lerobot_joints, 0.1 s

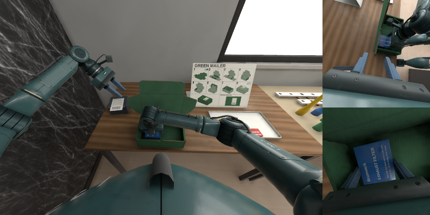R joints 57 6 -83 84 44 -87 80, 449 46 30, 24 -1 -97, -6 -100 -1, 84. L joints 68 42 -53 73 102 -92 -64, 542 201 238, -6 -60 -80, -100 6 3, 46. Torso joints 414. Base. Head 0 45. Camera 111 0 564, 71 0 -71, 0 -100 0
{"right_j1.pos": 57.3, "right_j2.pos": 5.8, "right_j3.pos": -82.8, "right_j4.pos": 84.5, "right_j5.pos": 43.6, "right_j6.pos": -87.2, "right_j7.pos": 80.2, "right_grip.pos": 77, "left_j1.pos": 68.3, "left_j2.pos": 41.6, "left_j3.pos": -52.8, "left_j4.pos": 73.3, "left_j5.pos": 102.3, "left_j6.pos": -92.3, "left_j7.pos": -64.0, "left_grip.pos": 42, "t1.pos": 413.7, "forward.pos": 0.0, "left.pos": 0.0, "turn_left.pos": 0.0, "pan.pos": 0.0, "tilt.pos": 45.1}

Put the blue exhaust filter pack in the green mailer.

{"right_j1.pos": 56.3, "right_j2.pos": 5.5, "right_j3.pos": -83.3, "right_j4.pos": 83.2, "right_j5.pos": 42.6, "right_j6.pos": -85.9, "right_j7.pos": 80.0, "right_grip.pos": 92, "left_j1.pos": 68.3, "left_j2.pos": 41.6, "left_j3.pos": -52.8, "left_j4.pos": 73.3, "left_j5.pos": 102.4, "left_j6.pos": -92.3, "left_j7.pos": -64.0, "left_grip.pos": 42, "t1.pos": 413.8, "forward.pos": 0.1, "left.pos": 0.0, "turn_left.pos": 0.0, "pan.pos": 0.1, "tilt.pos": 45.0}
